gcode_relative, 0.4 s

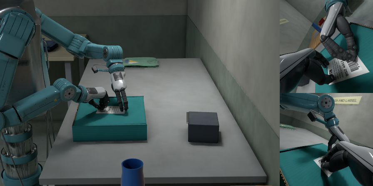R 338 -98 81, 24 47 -85, 94 9 32, 0, tips 15 41 124, 21 50 125, 5 50 125. L 421 -122 81, 14 -6 -99, 2 100 -6, 35, tips 15 -22 124, 21 -72 125, 4 -73 125. Base. Camera 121 -1550 681, 24 91 -35, 97 -26 -1

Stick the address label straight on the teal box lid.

T1 G91 G1 X-2.6 Y-5.9 Z1.0
T2 G91 G1 X0.0 Y0.0 Z0.0 A0.0 B0.0 C0.0 S35.9
